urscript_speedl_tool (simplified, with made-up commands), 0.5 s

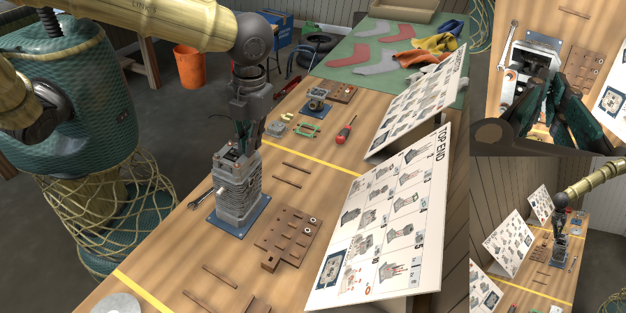R 16 417 512, 0 100 0, 83 0 -56, 7. Base. Camera 655, -3 66 75, 100 4 0

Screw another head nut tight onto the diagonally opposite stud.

speedl(in_tool([0.000, 0.000, -0.002, 0.00, 0.00, -0.86]), a=5)
rq_move(206)
set_base([0.000, 0.000, 0.000])
